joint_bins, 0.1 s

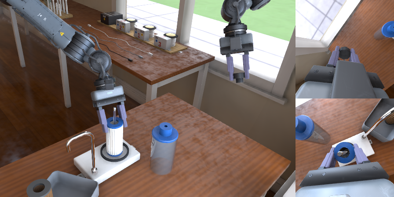R joints 34 30 -96 91 -2 -43 -110, 386 -33 944, 45 29 -85, 53 -85 -1, 55. L joints 70 80 -130 135 -4 -63 78, 309 345 1117, 50 17 -85, -24 -91 -33, 34. Torso joints 726. Base. Camera 1053 73 1470, -85 -1 -53, -5 100 6

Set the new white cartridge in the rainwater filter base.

128 128 128 128 128 128 128 123 128 128 128 128 128 128 128 4 128 128 128 128
